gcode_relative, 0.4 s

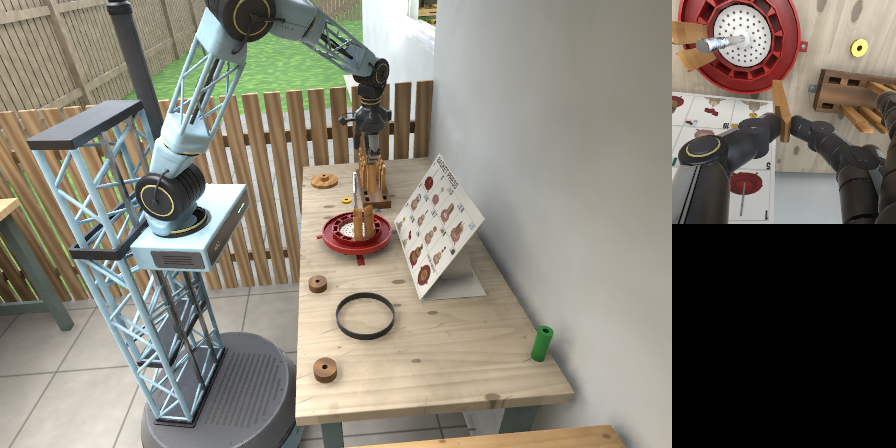R 569 361 281, -1 8 -100, -26 96 9, 3, tips 0 -13 175, 30 95 176, 0 13 177, -30 95 176. Base. Camera 641 -891 829, -14 83 -54, 99 12 -6

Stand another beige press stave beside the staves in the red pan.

G91 G1 X9.8 Y-64.0 Z23.5 A0.0 B-0.1 C32.3 S0.0
